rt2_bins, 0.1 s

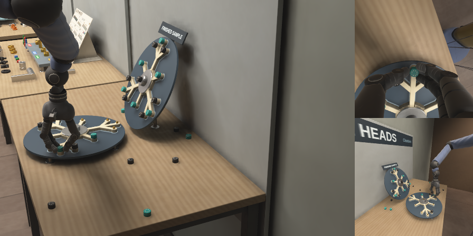R 393 -504 69, -4 6 -100, -51 86 7, 15, tips 0 -22 176, 15 14 177, -15 16 178. Base. Camera -594 -1781 822, 73 56 -39, 60 -80 -2

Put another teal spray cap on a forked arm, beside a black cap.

0 128 129 130 128 128 128 200 128 127 128 128 130 128 128 130 128 128 128 128
